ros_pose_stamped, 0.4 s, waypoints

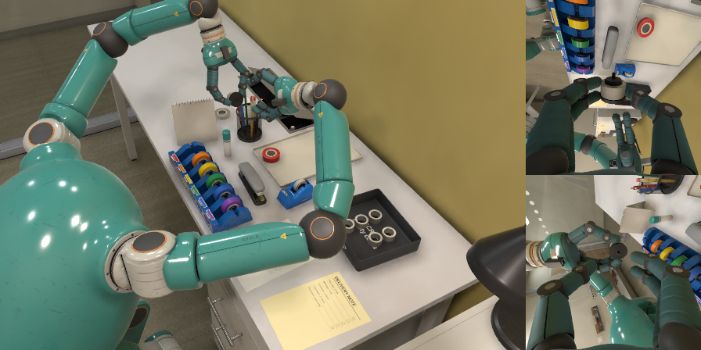R 542 -22 313, -10 91 -40, 2 -40 -92, 48, tips 0 -33 145, 12 32 147, -12 32 146. L 530 55 278, 4 -39 -92, 99 -10 8, 31, tips 0 23 145, 12 -24 147, -12 -25 146. Base. Camera -111 -808 985, 48 56 -68, 76 -65 0
right_pose: {position: {x: 0.5419, y: -0.0217, z: 0.3132}, orientation: {x: -0.835, y: -0.038, z: 0.038, w: 0.548}}
right_gripper: {position: 0.0475}
right_thumb: {thumb_x: 0.0000, thumb_y: -0.0326, thumb_z: 0.1450}
right_index: {index_x: 0.0115, index_y: 0.0318, index_z: 0.1465}
right_middle: {middle_x: -0.0115, middle_y: 0.0321, middle_z: 0.1463}
left_pose: {position: {x: 0.5302, y: 0.0550, z: 0.2782}, orientation: {x: 0.732, y: 0.651, z: -0.117, w: 0.162}}
left_gripper: {position: 0.0308}
left_thumb: {thumb_x: 0.0000, thumb_y: 0.0234, thumb_z: 0.1454}
left_index: {index_x: 0.0115, index_y: -0.0239, index_z: 0.1466}
left_middle: {middle_x: -0.0115, middle_y: -0.0252, middle_z: 0.1464}
base: {forward: 0.0000, left: 0.0000, turn_left: 0.000}

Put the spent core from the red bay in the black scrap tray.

right_pose: {position: {x: 0.5419, y: -0.0218, z: 0.3132}, orientation: {x: -0.835, y: -0.038, z: 0.038, w: 0.548}}
right_gripper: {position: 0.0481}
right_thumb: {thumb_x: 0.0000, thumb_y: -0.0330, thumb_z: 0.1451}
right_index: {index_x: 0.0115, index_y: 0.0322, index_z: 0.1466}
right_middle: {middle_x: -0.0115, middle_y: 0.0319, middle_z: 0.1463}
left_pose: {position: {x: 0.5362, y: 0.0276, z: 0.3006}, orientation: {x: 0.647, y: 0.733, z: -0.148, w: 0.152}}
left_gripper: {position: 0.0164}
left_thumb: {thumb_x: 0.0000, thumb_y: 0.0067, thumb_z: 0.1391}
left_index: {index_x: 0.0115, index_y: -0.0100, index_z: 0.1427}
left_middle: {middle_x: -0.0115, middle_y: -0.0104, middle_z: 0.1424}
base: {forward: -0.0001, left: 0.0000, turn_left: 0.000}
